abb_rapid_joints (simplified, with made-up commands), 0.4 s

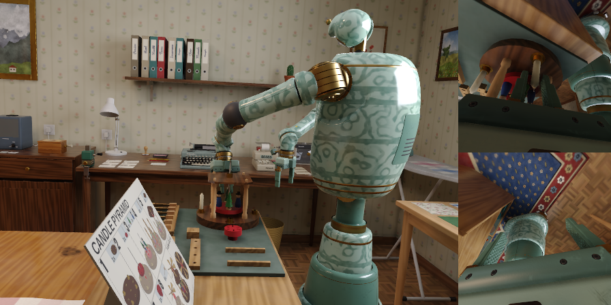R joints 75 36 -114 100 -132 71 -126, 370 -173 85, 0 1 -100, 0 -100 -1, 110. L joints 69 20 -98 64 117 -110 49, 420 194 100, -34 23 -91, -54 -84 0, 25. Torso joints 455. Base. Camera -486 1351 483, 61 -78 -15, -78 -62 5
T_ROB_R: MoveAbsJ [75.0,35.7,-113.9,100.4,-132.0,70.7,-125.7], v10, fine, tool0;
T_ROB_R: g_MoveTo 110.0;
T_ROB_L: MoveAbsJ [68.6,20.3,-97.9,64.1,117.4,-109.5,49.4], v10, fine, tool0;
T_ROB_L: g_MoveTo 25.4;
Set_torso [454.7];
Set_base [0.0,0.0,0.0];

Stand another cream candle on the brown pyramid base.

T_ROB_R: MoveAbsJ [75.0,35.7,-113.9,100.4,-132.0,70.8,-125.7], v10, fine, tool0;
T_ROB_L: MoveAbsJ [73.7,19.5,-97.1,63.4,123.6,-113.9,53.0], v150, fine, tool0;
